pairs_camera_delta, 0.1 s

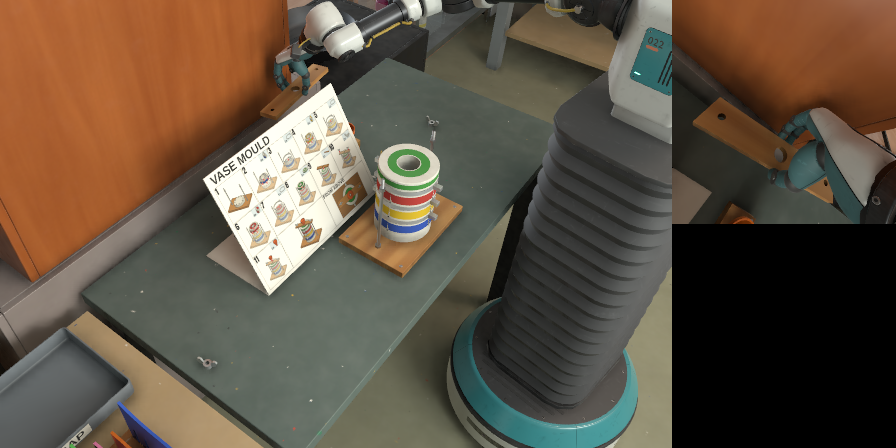R -107 -347 1668, 8 71 70, -86 -31 41, 43, tips 15 15 124, 24 73 125, 6 73 125, -10 43 56, -22 41 51. Base. Camera 1148, 0 -69 -72

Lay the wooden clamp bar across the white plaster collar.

position x=-16 y=-6 z=-54 rotation rx=-2.0 ry=-3.4 rz=-3.7 grip=-15 thumb thumb_x=+2 thumb_y=+21 thumb_z=-4 index index_x=-1 index_y=-11 index_z=-2 middle middle_x=+0 middle_y=-10 middle_z=-3 ring ring_x=+0 ring_y=+0 ring_z=+0 little little_x=+0 little_y=+0 little_z=+0 | base forward=+0 left=+0 turn_left=+0.0
